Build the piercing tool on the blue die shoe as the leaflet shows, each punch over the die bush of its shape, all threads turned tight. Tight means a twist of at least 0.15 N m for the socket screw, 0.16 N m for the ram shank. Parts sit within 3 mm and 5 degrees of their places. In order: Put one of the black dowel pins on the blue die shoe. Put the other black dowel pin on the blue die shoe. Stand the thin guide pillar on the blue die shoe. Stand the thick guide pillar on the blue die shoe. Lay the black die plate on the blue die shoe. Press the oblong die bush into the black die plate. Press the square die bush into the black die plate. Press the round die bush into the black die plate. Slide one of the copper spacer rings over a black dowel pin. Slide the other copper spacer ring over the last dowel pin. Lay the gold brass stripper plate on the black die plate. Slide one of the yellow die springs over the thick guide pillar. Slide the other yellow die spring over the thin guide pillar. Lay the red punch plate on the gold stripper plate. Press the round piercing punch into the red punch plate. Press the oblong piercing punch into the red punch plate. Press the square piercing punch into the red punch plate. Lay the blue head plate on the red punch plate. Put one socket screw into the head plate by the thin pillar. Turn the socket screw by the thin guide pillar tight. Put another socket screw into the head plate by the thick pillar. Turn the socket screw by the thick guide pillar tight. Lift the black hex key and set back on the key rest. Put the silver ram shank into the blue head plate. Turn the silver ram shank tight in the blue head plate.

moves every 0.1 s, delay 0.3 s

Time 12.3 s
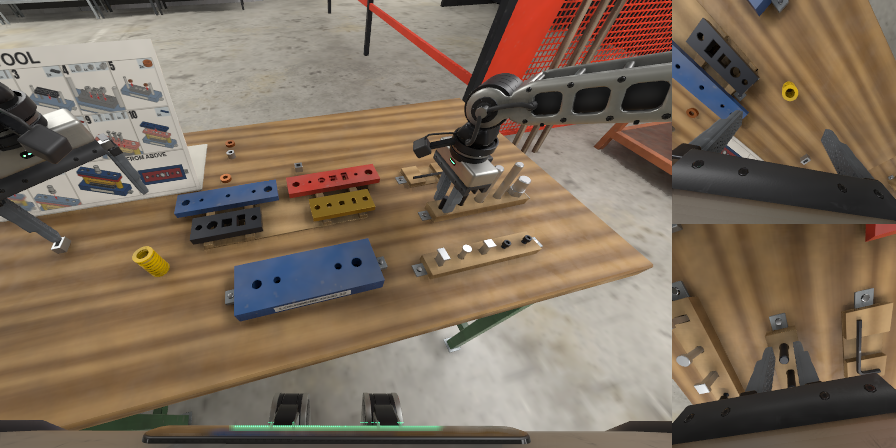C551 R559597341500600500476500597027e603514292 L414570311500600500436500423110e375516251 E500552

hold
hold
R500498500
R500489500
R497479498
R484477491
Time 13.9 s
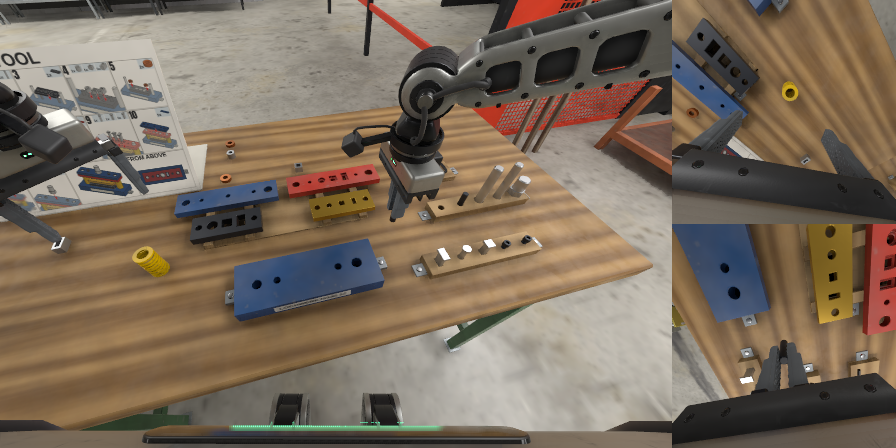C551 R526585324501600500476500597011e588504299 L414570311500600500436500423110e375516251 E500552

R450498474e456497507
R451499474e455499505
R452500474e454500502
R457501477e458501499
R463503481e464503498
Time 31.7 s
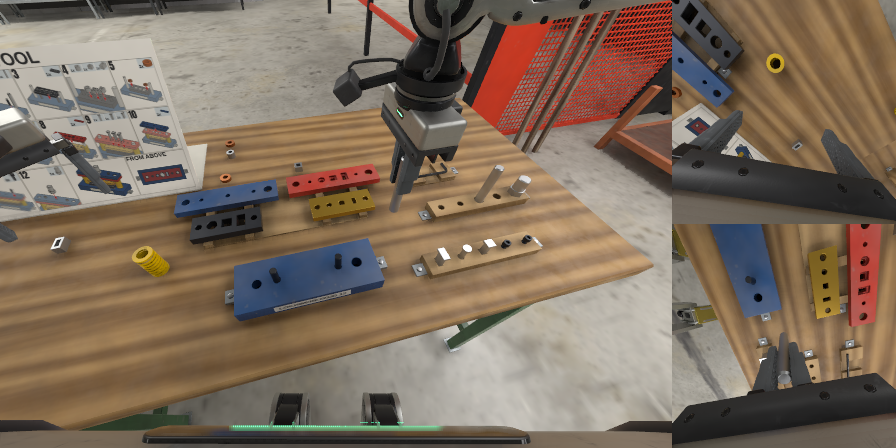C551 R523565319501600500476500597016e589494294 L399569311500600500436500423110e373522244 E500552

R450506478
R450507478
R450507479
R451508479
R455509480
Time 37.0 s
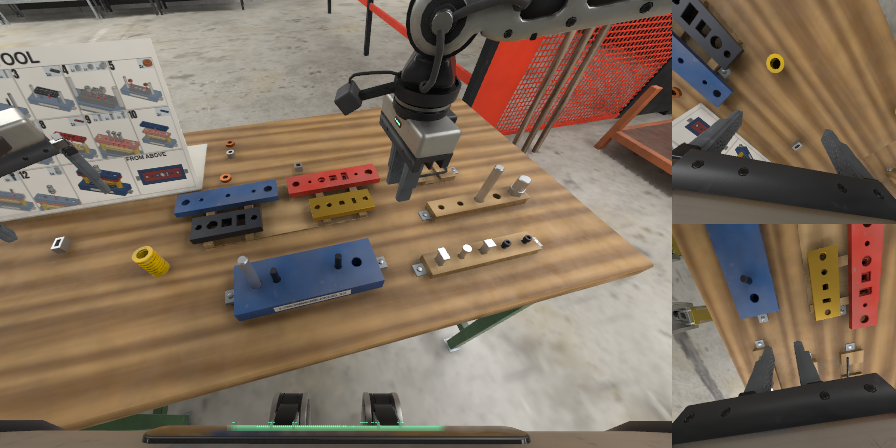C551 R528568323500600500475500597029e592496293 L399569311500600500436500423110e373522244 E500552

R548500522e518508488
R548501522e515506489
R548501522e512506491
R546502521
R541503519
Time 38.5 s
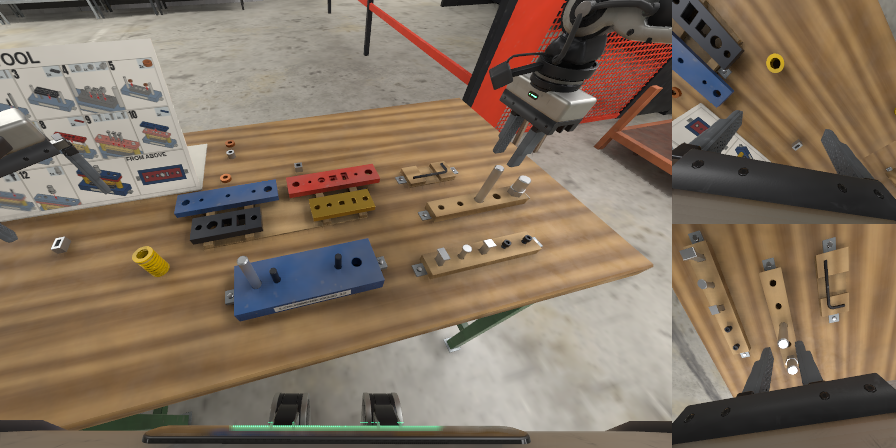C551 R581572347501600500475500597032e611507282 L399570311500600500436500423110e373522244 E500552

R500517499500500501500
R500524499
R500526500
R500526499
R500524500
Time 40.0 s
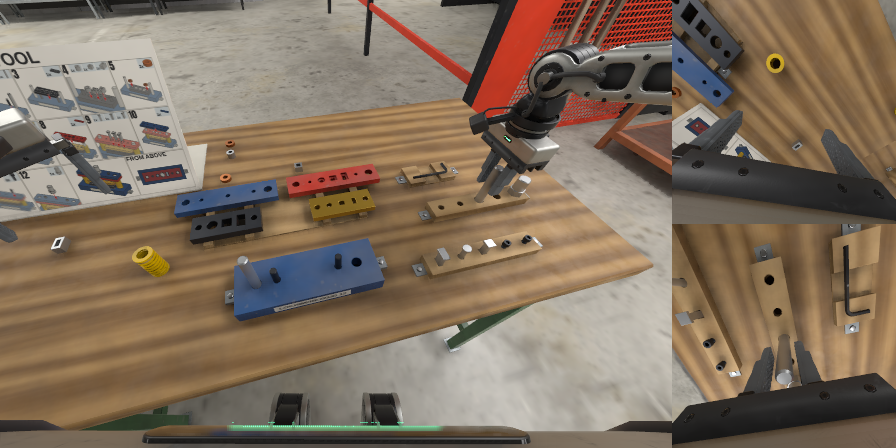C551 R581590347500600500475500597018e611514285 L399570311500600500436500423110e373522244 E500552

R500489500
R497479498
R483476490
R469479482
R458484476
R453488473e492485503
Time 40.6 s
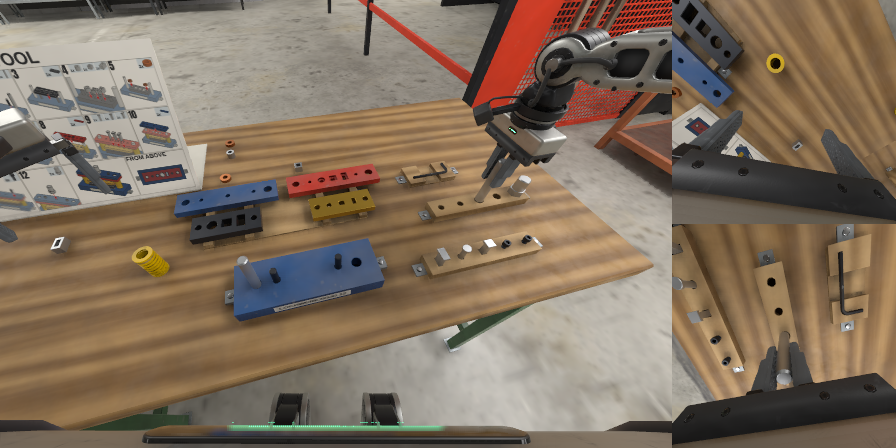C552 R580585346500600500475500597018e612512284 L399570311500600500436500423110e373522244 E500552

R451491472
R451492472
R451493472
R451494472
R451495472
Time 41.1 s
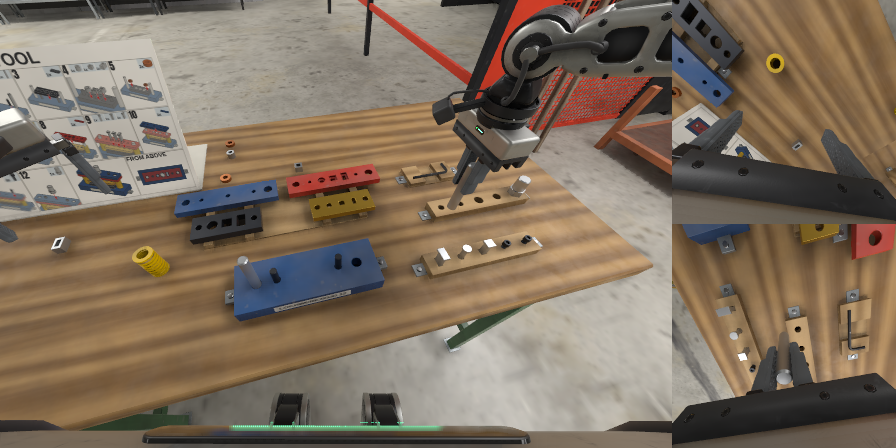C551 R556577332500600500475500597018e609505284 L399570311500600500436500423110e373522244 E500552

R451496471e471487516
R451497471e466486516
R452498472e464489516
R458500476e465493514
R465503479e469495511
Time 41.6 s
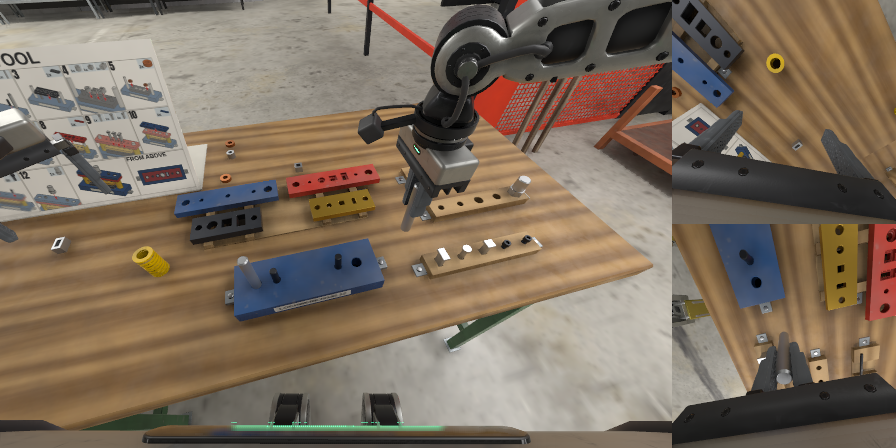C551 R530575317500600500475500597018e597500292 L399570311500600500436500423110e373522244 E500552

R476506486
R486508492
R494506497
R498503499
R500501500
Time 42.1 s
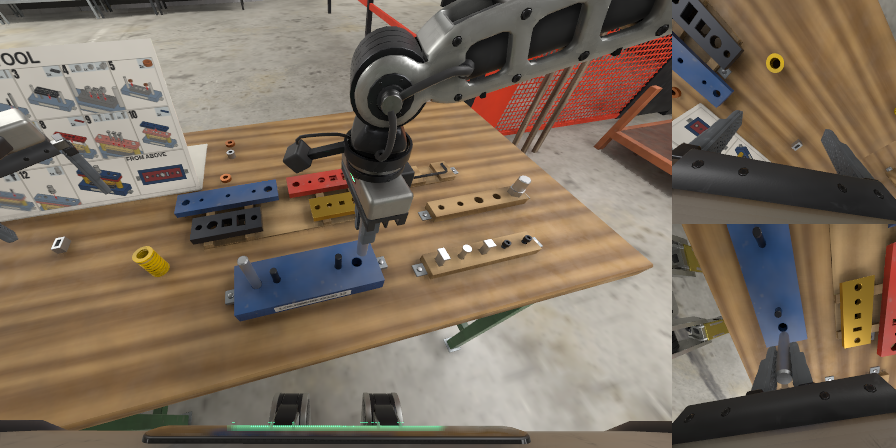C551 R512577306500600500475500597018e580496299 L399570311500600500436500423110e373522244 E500552

hold
hold
R500500500
hold
hold
hold
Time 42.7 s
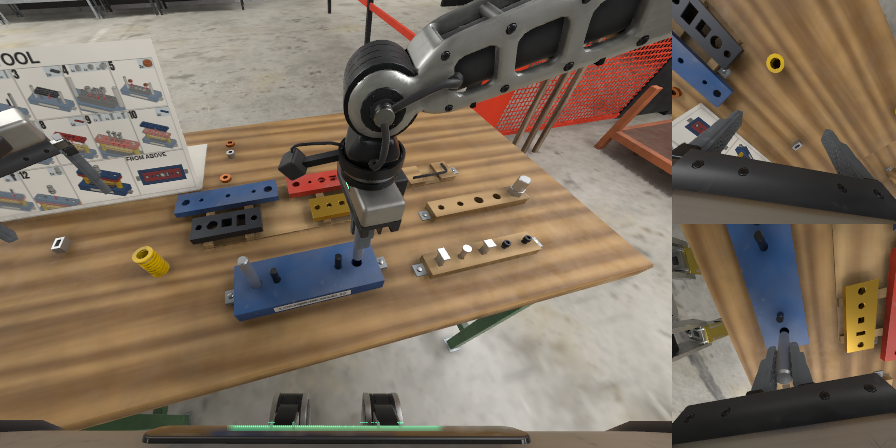C551 R511578306500600500475500597018e578497300 L399570311500600500436500423110e373522244 E500552

R500506500
R499513501
R499513501
R500510500
R500511500
R500514499
R500514500
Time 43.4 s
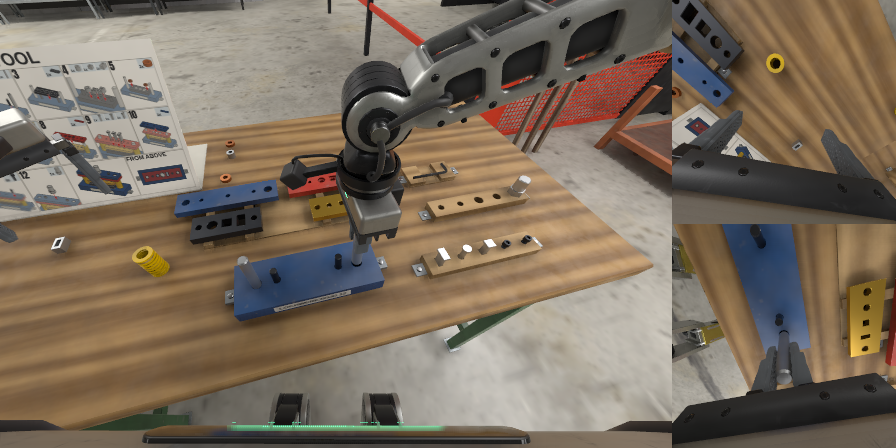C552 R511583306500600500475500597018e577499301 L399570311500600500436500423110e373522244 E500552

R500510500
R500505500
hold
hold
R500501500500500500510 L506498502500497500500
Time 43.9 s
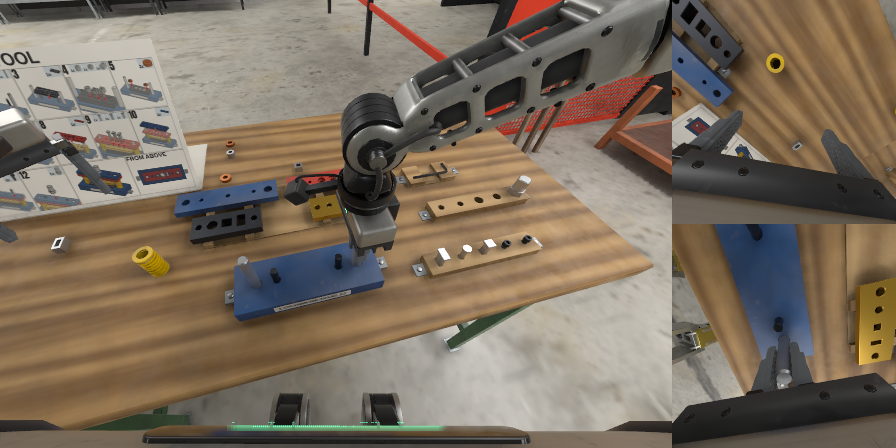C552 R511589306500600500475500597018e576502303 L399570311500600500436500423110e373522244 E500552

R500499500500500500507 L512497504500493500492
R500491500 L520500507500489500500
R500480500 L526505509500486500494
R500467500e505482491 L529508510500483500500
R503459501e509478487 L530510511500482500495
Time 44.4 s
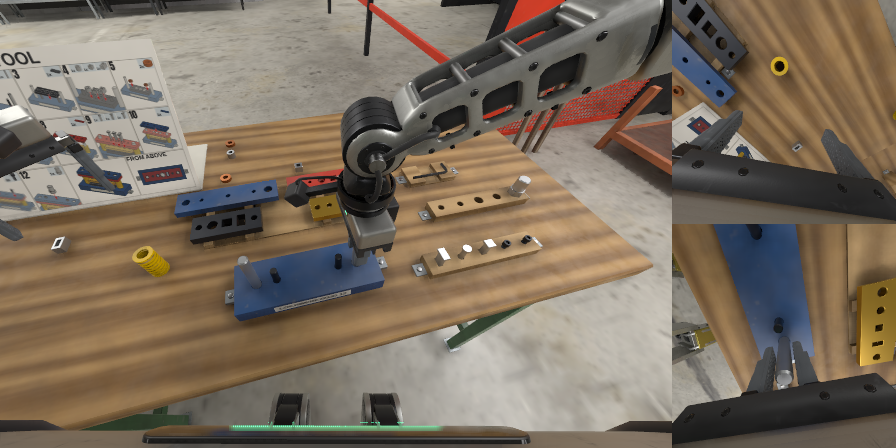C551 R511589306500600500475500597025e575503303 L402569312500600500440500420103e373521246 E500552

R519465502 L531511511500482500500
R537476503 L531512511500483499494
R547485504 L532513511500483499500
R550491505 L531514511501482500494
R551494505 L530514511501482500500
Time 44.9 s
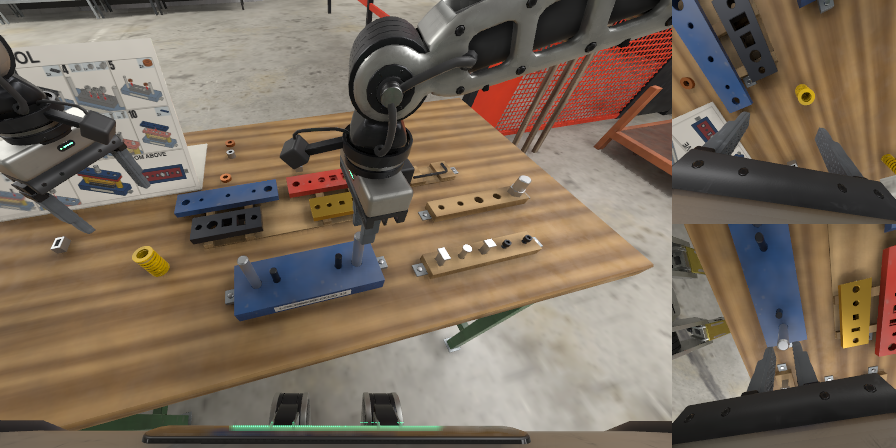C551 R514573306500600500475500597025e582494297 L417573318499600500466500406092e377514258 E500552

R551495505e540508470 L530515511500482500495
R550496504e536509468 L530516511500483500500
R550497505e533513468 L529517510500483500496
R551498505 L526517509500485499500
R550499505 L522516507501488499500
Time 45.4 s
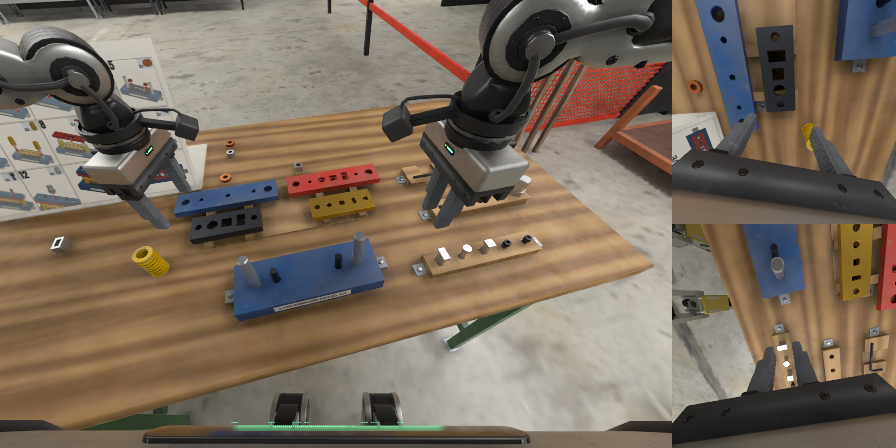C551 R540568309499600500475500597025e606498283 L433581324500600500499500400075e385510273 E500552

R544502504 L514515505501492500500
R537503504 L507512502500496500500
R527505503 L502508501
R518507502 L500505501
R509505501
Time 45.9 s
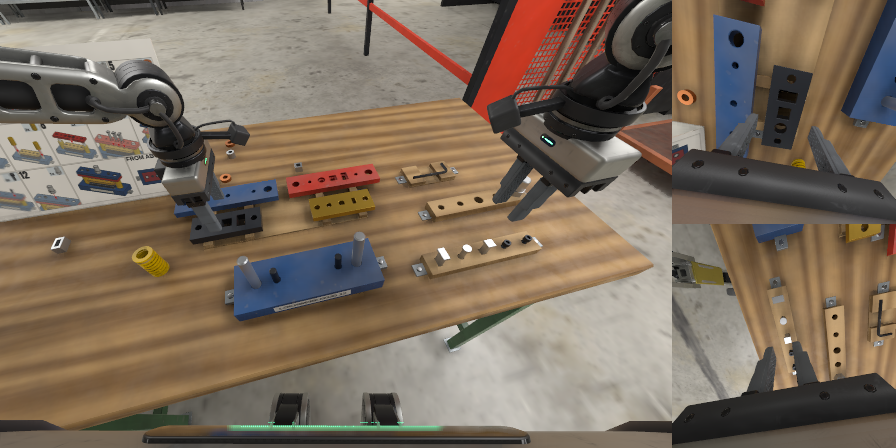C551 R566567311499600500475500597025e622507266 L446590328500600500523500403071e393511284 E500552

hold
hold
hold
hold
L501510500500499500500
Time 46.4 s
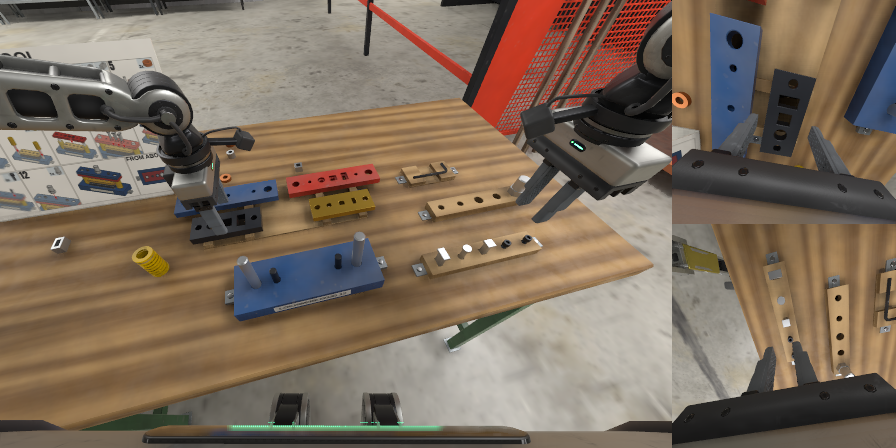C551 R575569312500600500475500597025e625511261 L446592328500600500524500403071e394512285 E500552

L501519500
L501520499
L501515500501500500500
L500508500
hold
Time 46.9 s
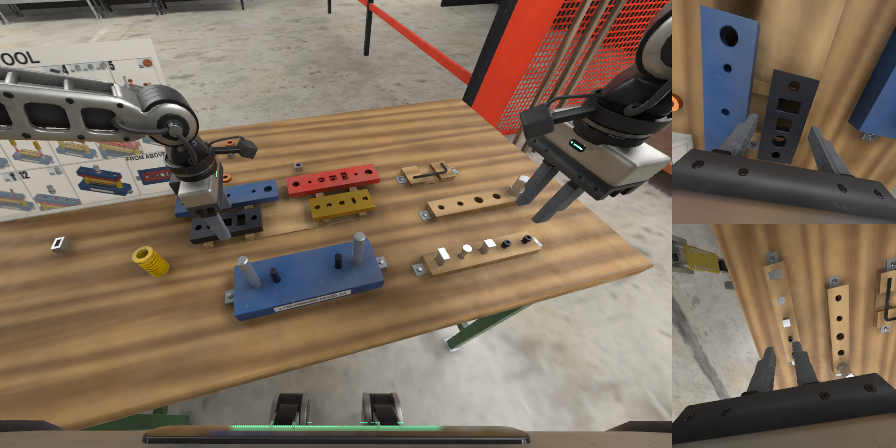C551 R575569312500600500475500597025e625511261 L446597328500600500525500403071e395514286 E500552

hold
L500500499500500500460
L500500500500500500460
L500500500500500500460
L500500500500500500490
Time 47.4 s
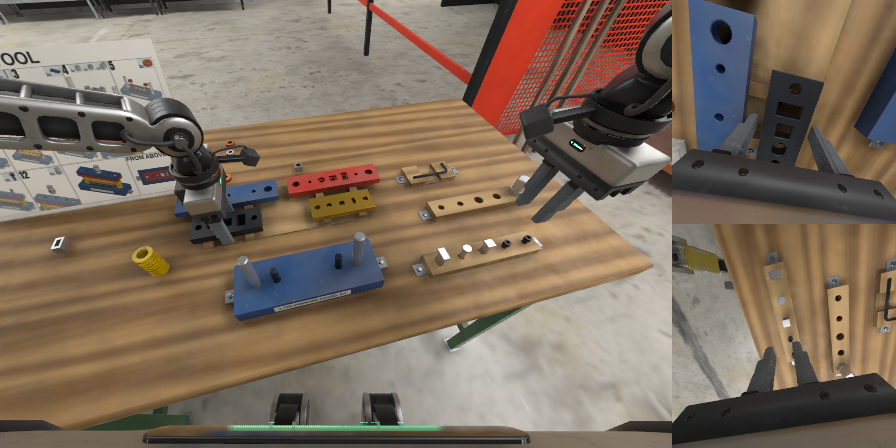C551 R575569312500600500475500597025e625511261 L447600328500600500525500403071e395516287 E500552

L501499500500500500490
L502491499500500500490
L506481496
L516471491
L525464485
L532464480e511480504
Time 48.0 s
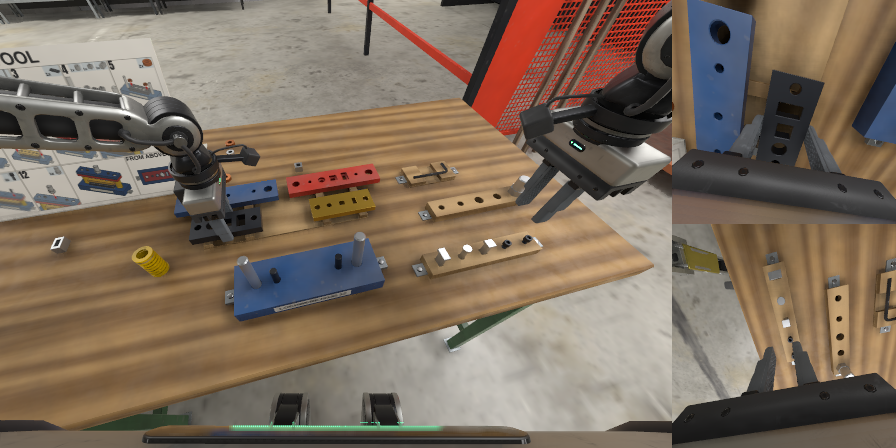C552 R575569312500600500475500597025e626511261 L447599327500600500525500403056e395515287 E500552

L535468478e514479506
L537472476e517481508
L537474476e520482509
L538476475e525484511
L540480474e528483512
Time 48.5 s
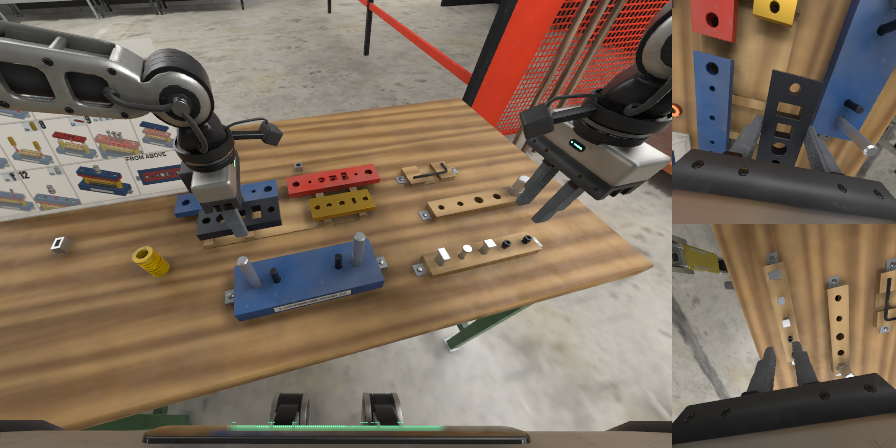C552 R575569312500600500475500597025e625511261 L462582318500600501525501403056e399507288 E500552

L541487474e532485513
L539495475e534489513
L528508481e528498512
R500500500 L517518489e519506511
L507520495e511509508
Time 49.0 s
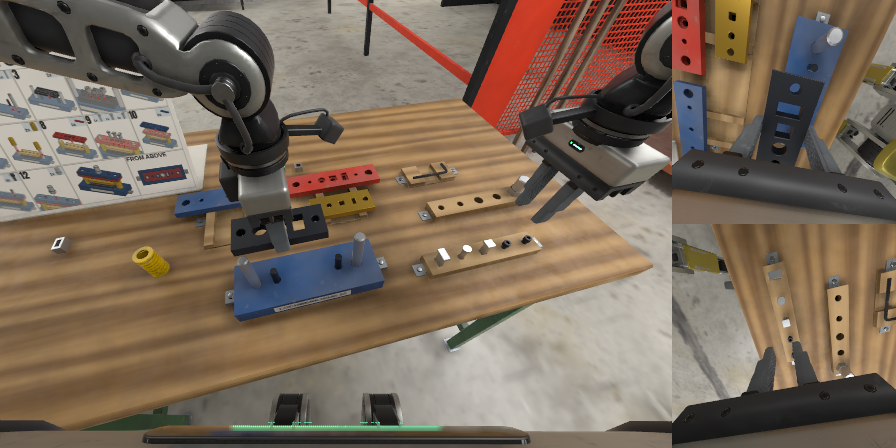C551 R575569312500600500475500597025e625511261 L481574306500600501525501403056e413498294 E500552

L502515498e505507505
L500507500e501503502
L500502500e500502501
hold
L500499500
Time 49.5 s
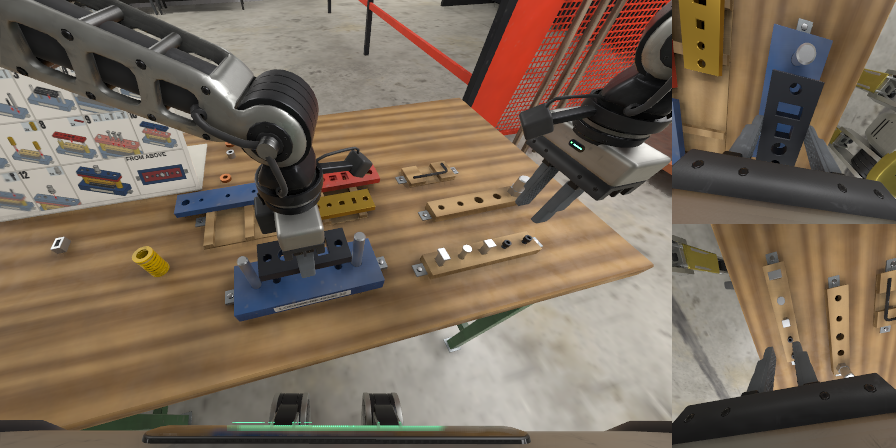C552 R575570312500600500475500597025e625511261 L490582300500600500525500403056e423500299 E500552

hold
hold
hold
L500504500
L500510500
L500511499499500500500
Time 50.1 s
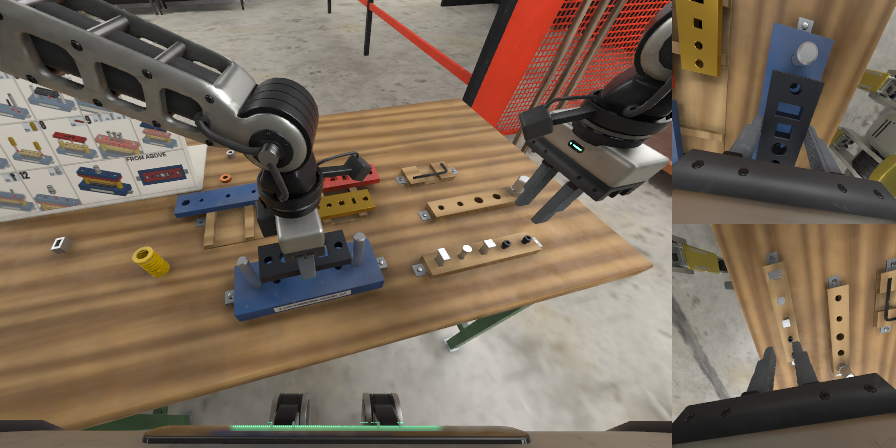C552 R575570312500600500475500597025e625511261 L490583300500600500525500403056e423501300 E500552

L500507499
L500506500e502502501
L500509500e503503502
L500513500e504506503
L500514500e504507503
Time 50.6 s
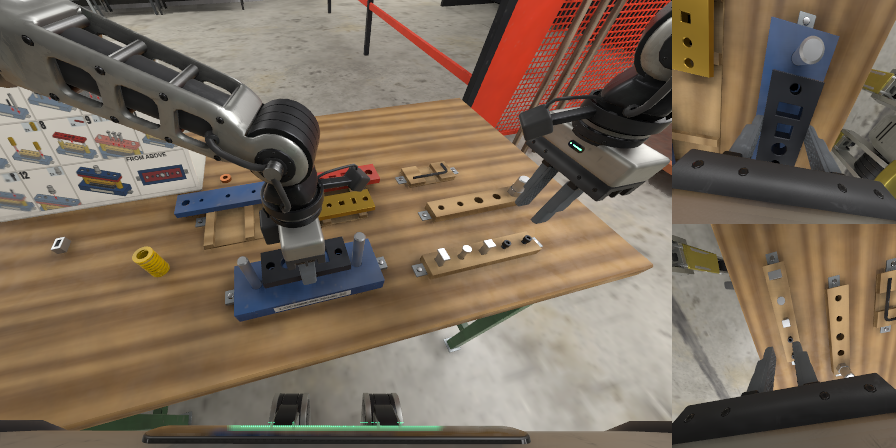C552 R575570312500600500475500597025e625511261 L490588300500600500525500403056e424504301 E500552

L500512500e503508503
L500508500e502505502
Le501500500
Re499497500
hold
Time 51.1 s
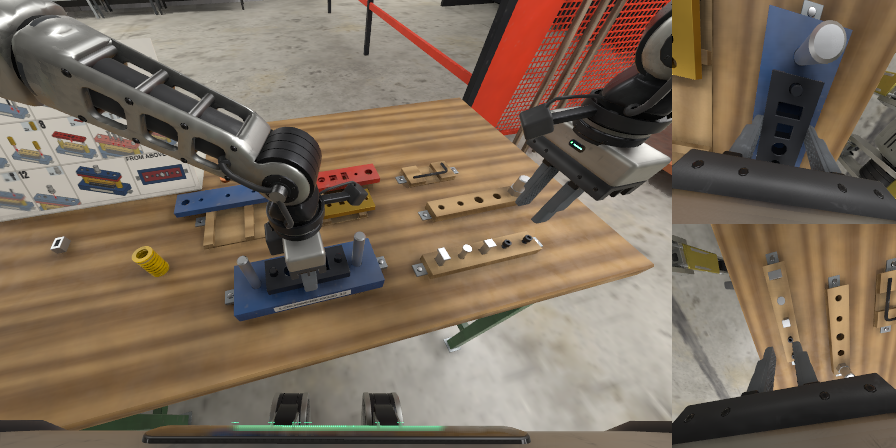C552 R575569312500600500475500597025e625511261 L490595300500600500525500403056e425507303 E500552

hold
L500502499500500500510
L500502499500500499506
hold
hold
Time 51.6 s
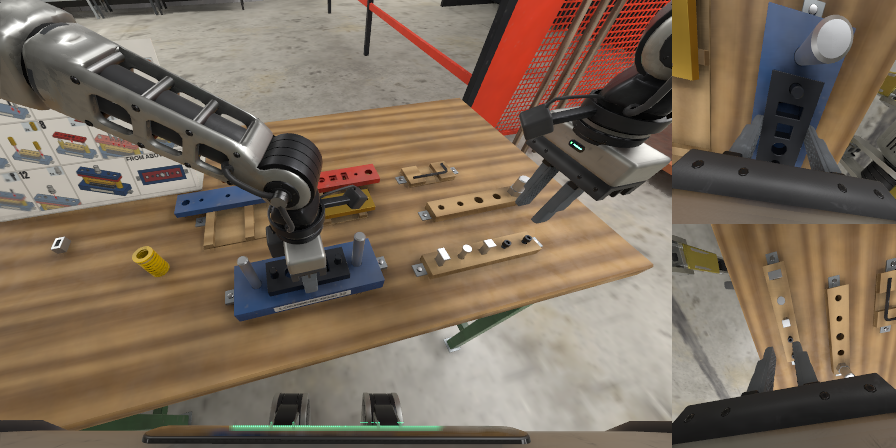C551 R575569312500600500475500597025e625510261 L490596301500600500525500403056e426507303 E500552

L500498500
L499488500
L496479499
L479481494
L460487490500500501497
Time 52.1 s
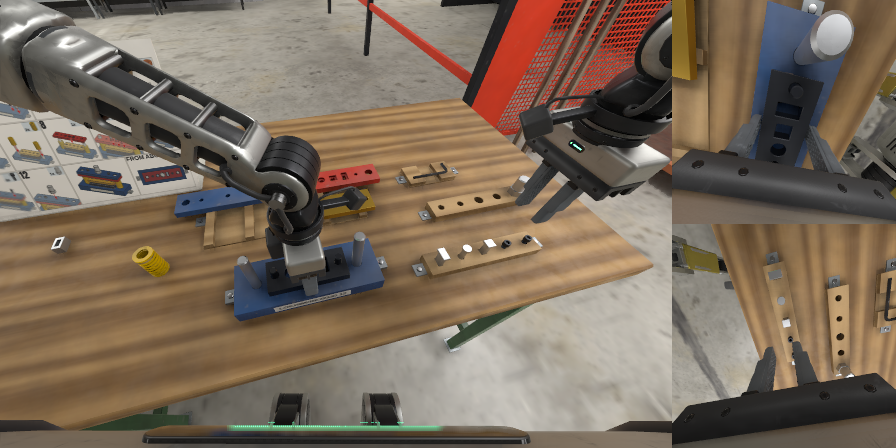C551 R575570312500600500475500597025e625510261 L490596300501600500525500403062e425508303 E500552

L448493488
L445496489500499500500e446499465
L444498490e447504458
L445498492499499501496e444515452
L445499495e446529446
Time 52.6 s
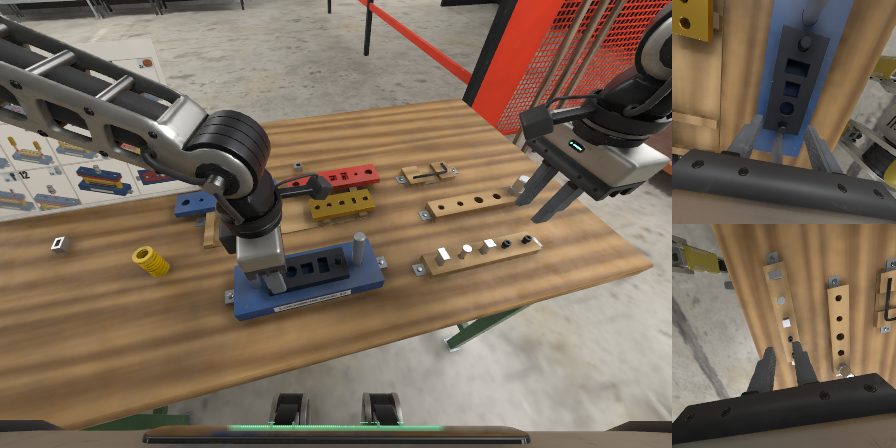C551 R575570312500600500475500597025e625510261 L475588297500600500525500403059e409503294 E500552

L444500498e452535440
L443501500500500501500e463536437
L443501502500499501496
L443501505
L443501508
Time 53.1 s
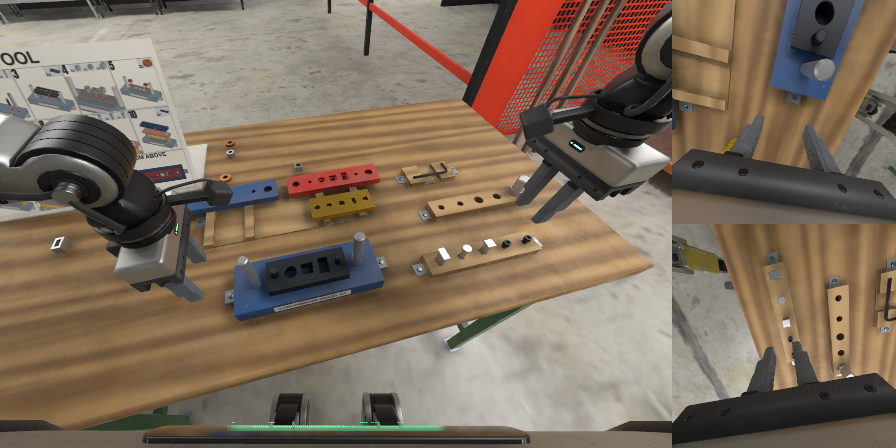C552 R575569312500600500475500597025e625510261 L446587293501600500527500404055e381514267 E500552

L443502511
L443502513500499501496
L444502516
L445503518
L447503521
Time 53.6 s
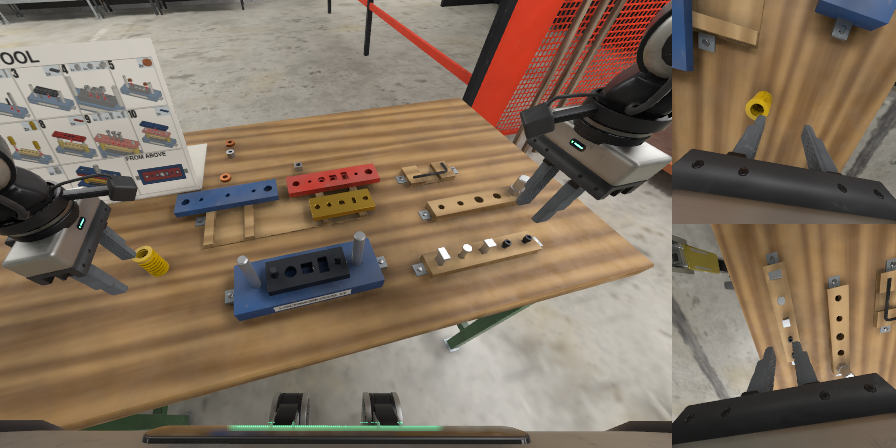C551 R575569312500600500475500597025e625510261 L419588295501600500527500404051e372528239 E500552

L448504523500499501497
L449505525
L450505526
L456506525
L464507522
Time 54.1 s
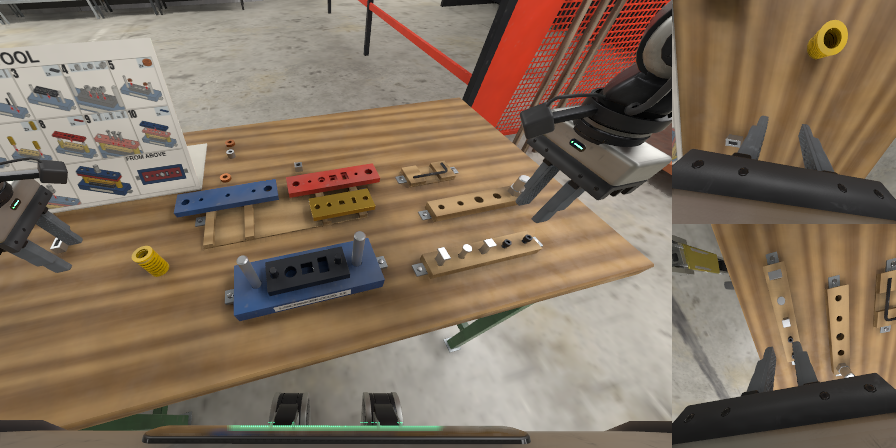C551 R575569312500600500475500597025e625510261 L387589305501600500529499404044e372529235 E500552

L476508516e504493519
L486509510
L494507505
L498505502
hold
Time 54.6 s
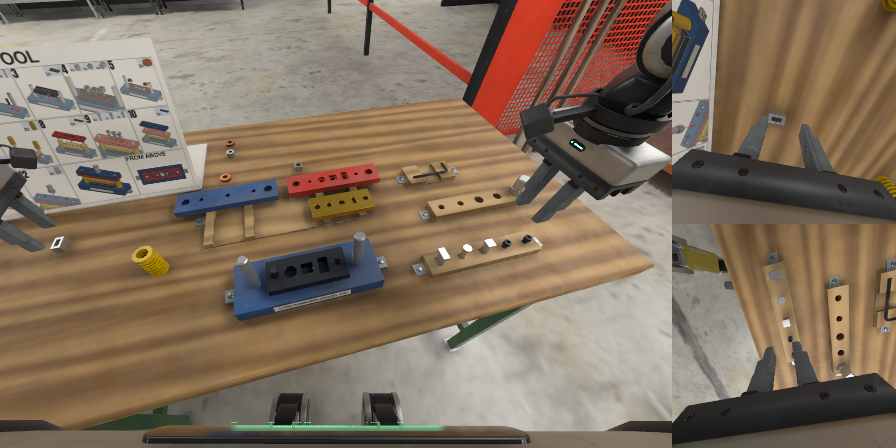C552 R575569312500600500475500597025e625510261 L367593316501600499529499404044e373525246 E500552

hold
hold
L500508501500499500500
L500515501
L500517501500499500500
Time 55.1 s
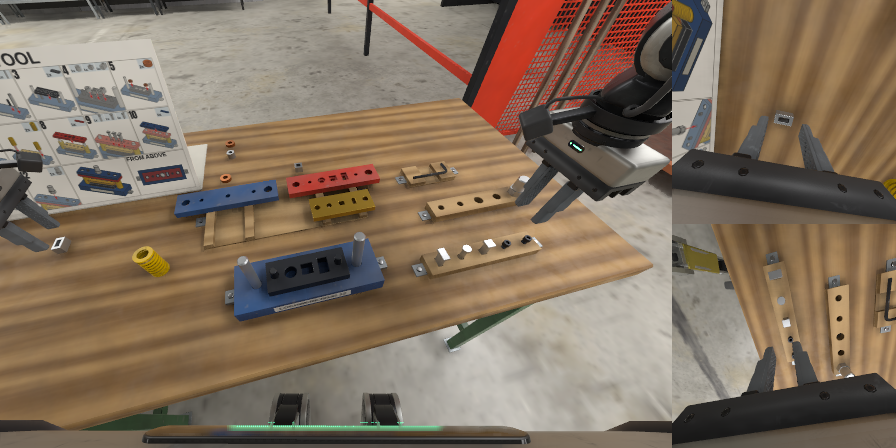C551 R575570312500600500475500597025e625510261 L365596318500600500529500404044e373525248 E500552

L500513500
hold
hold
L500500501
L500500500500500500460
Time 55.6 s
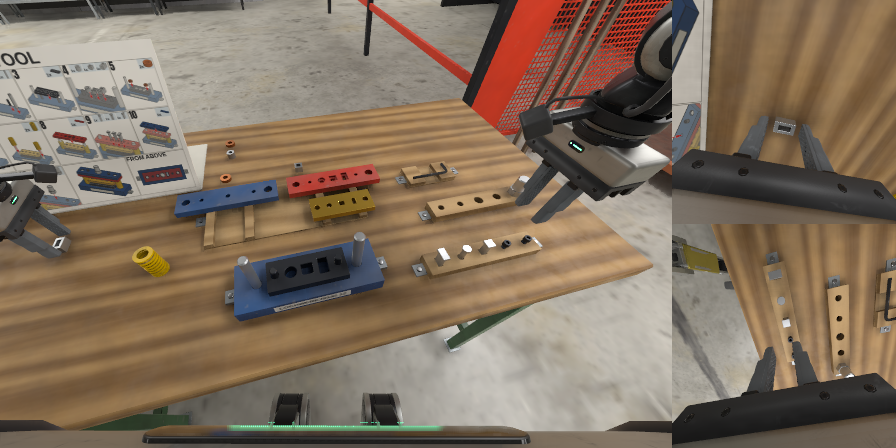C551 R575570312500600500475500597025e625510261 L365602318500600500530500405044e374526250 E500552

L500500500500500500460
L500500500500500500460
hold
L501500500500500500461
hold
L502495500
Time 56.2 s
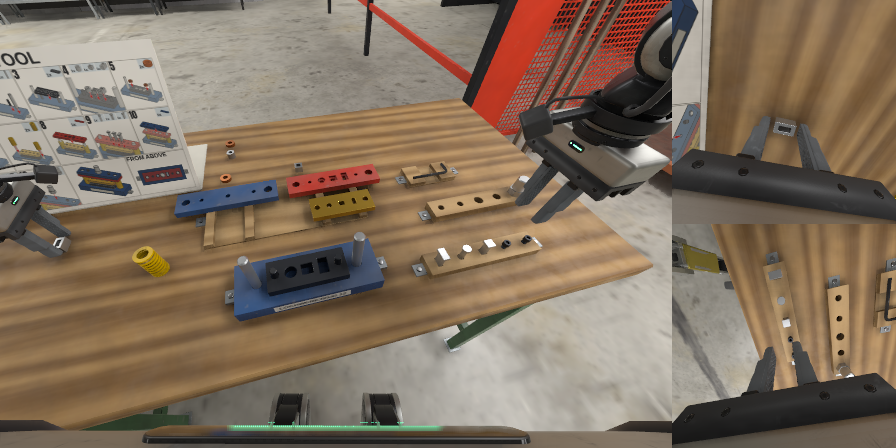C551 R575570312500600500475500597025e625510261 L365602318500600500530500405039e374526250 E500552

L506485499
L518478498
L535477495
L547479494500501500500
L552483494
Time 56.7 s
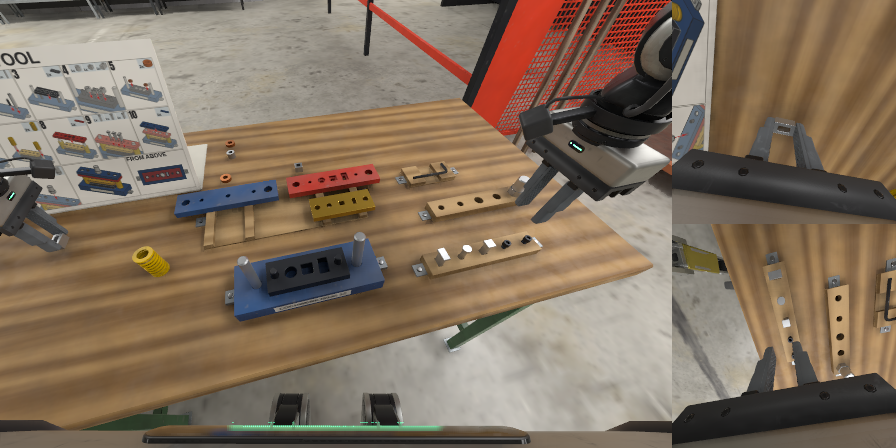C552 R575570312500600500475500597025e625510261 L368598318500600500530500405027e373526249 E500552

L554486494
L556489493
L556490492500501499500
L556491493
L556492493e507487523
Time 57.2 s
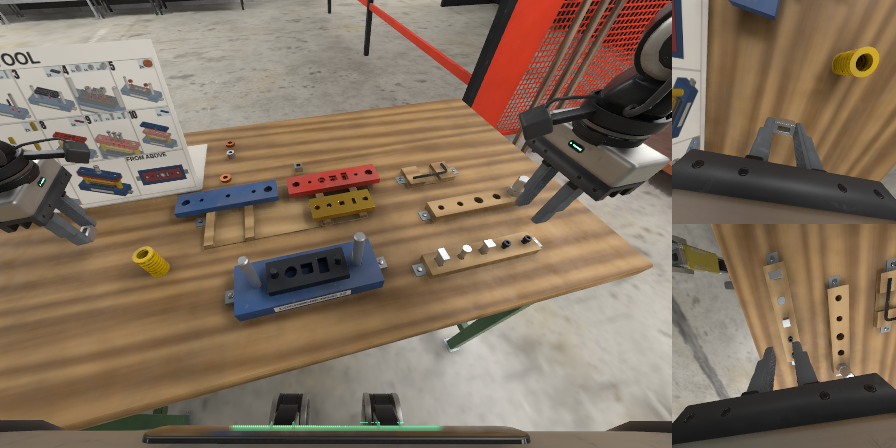C551 R575570312500600500475500597025e625510261 L393589315500600501530501404027e373525246 E500552

L556493493499501500500e509484529
L556493493
L556495493500501499500
L556495493
L556495493
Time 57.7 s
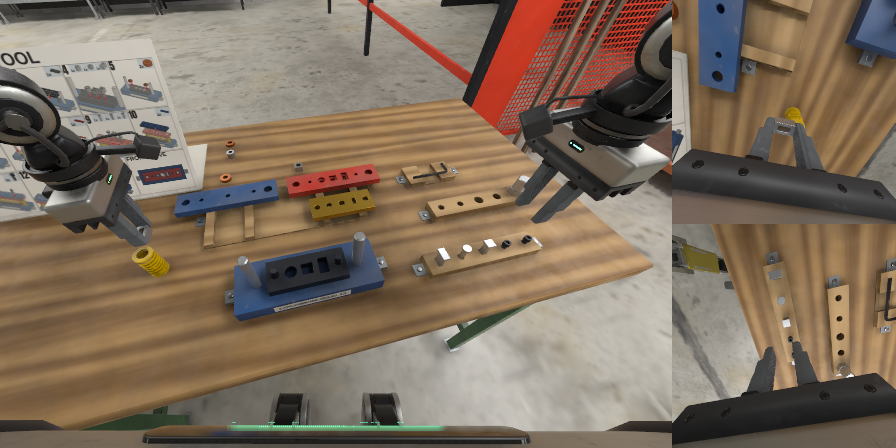C551 R575570312500600500475500597025e625510261 L423584311499600500528500404027e375520256 E500552

L556496493500501500500e530485543
L556497493e535485543
L556497493e540487541
L557498493e545490539
L556499494500501499500e547492535
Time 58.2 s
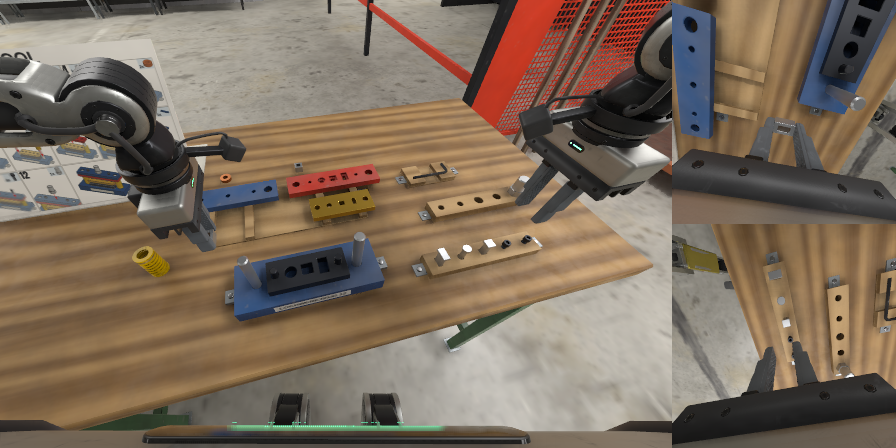C551 R575570312500600500475500597025e625510261 L453582307499600500527501404027e387514277 E500552

L556501494e550495531
L552503493e548498526
L545504494e544500520
L534506496500501499500
L521509498
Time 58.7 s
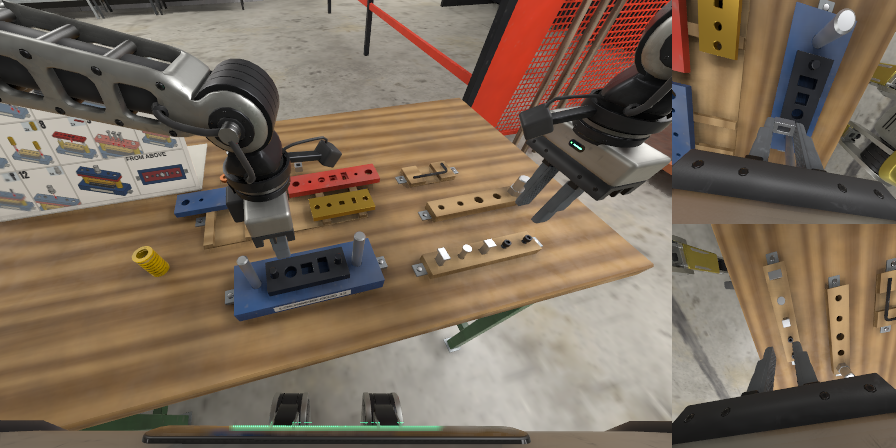C551 R575569312500600500475500597025e625510261 L483581304500600500526500403027e411508297 E500552

L510509499
L503505500
L501502500
L500501500
hold
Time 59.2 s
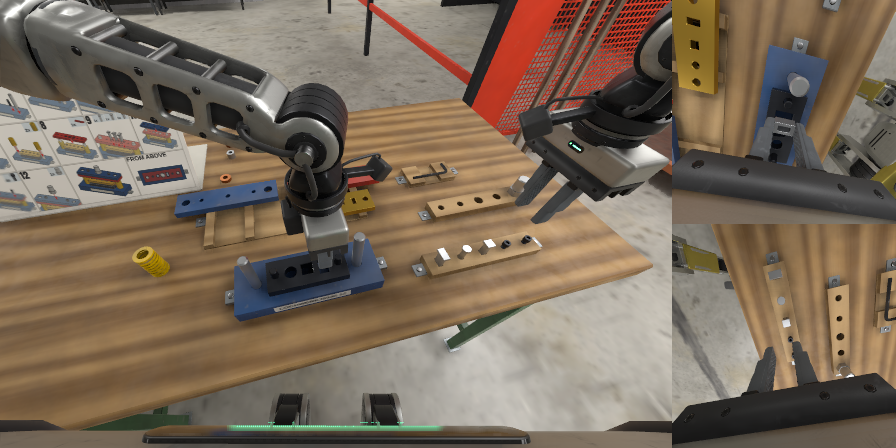C551 R575570312500600500475500597025e625510261 L497585302500600500525500403027e427510304 E500552

hold
hold
L500500500
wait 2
L500507500
L500514500
L499514500
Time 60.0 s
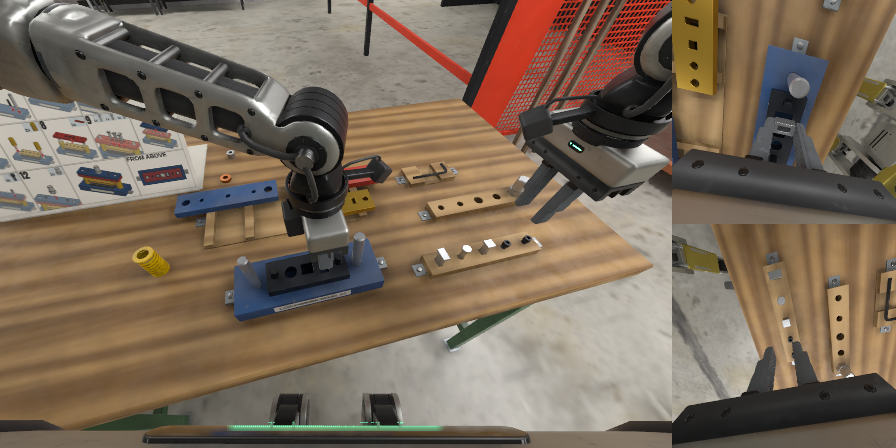C551 R575570312500600500475500597025e625510261 L497586302500600500525500403027e427510304 E500552

L499510500
L500508500
L500508500
L500505500
hold
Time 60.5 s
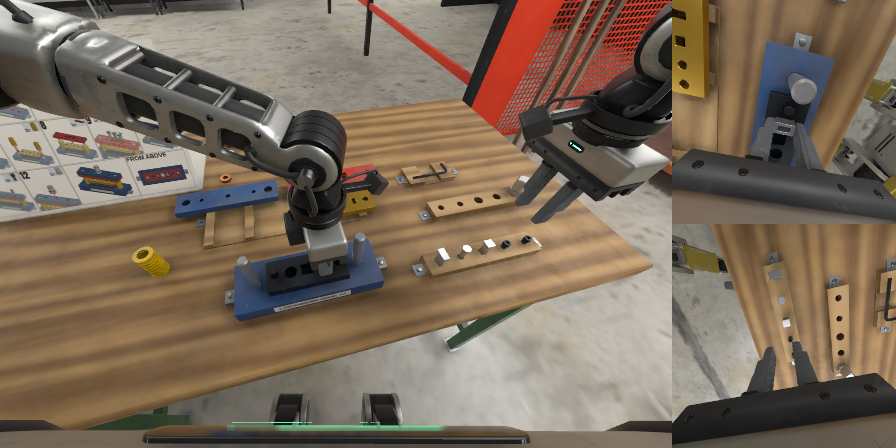C551 R575570312500600500475500597025e625510261 L496591302500600500525500403027e428513305 E500552

hold
hold
L500500500500500501510
L500500500500500501507
hold
hold
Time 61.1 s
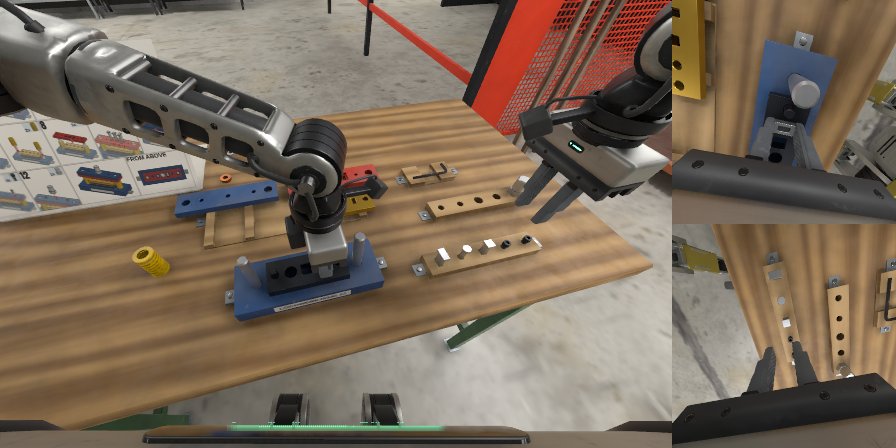C551 R575570312500600500475500597025e625510261 L496593302500600500525500403032e428514305 E500552

L500496500
L500489500
L500479500
L500470500
L500467500
L500469500
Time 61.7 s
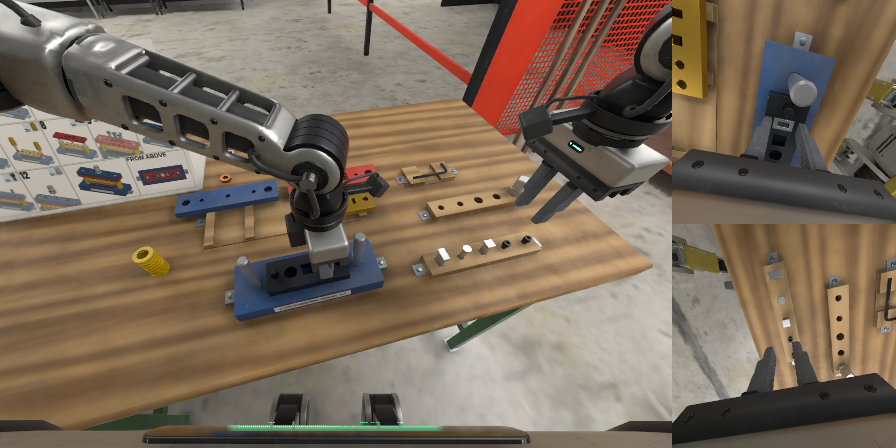C551 R575570312500600500475500597025e625510261 L496591302499600500525500403034e428513305 E500552

L500475500
L500481500
L500488500e499491497
hold
L500499500
